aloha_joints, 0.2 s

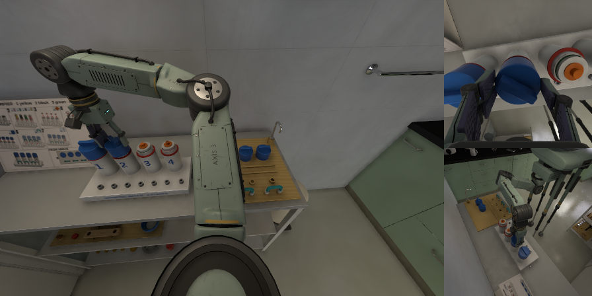R joints 7 113 -85 83 113 -97 88, 657 340 194, 0 0 -100, -16 -99 0, 65. Torso joints 616. Base. Head -5 45. Camera 237 -7 548, 71 -6 -71, -9 -100 0
[0.116, 1.979, -1.479, 1.451, 1.966, -1.699, 1.543, 0.55, 0.616, 0.000, 0.000, 0.000, -0.087, 0.784]

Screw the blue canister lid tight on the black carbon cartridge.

[0.116, 1.978, -1.480, 1.456, 1.965, -1.697, 2.008, 0.47, 0.617, 0.000, 0.000, 0.000, -0.086, 0.784]
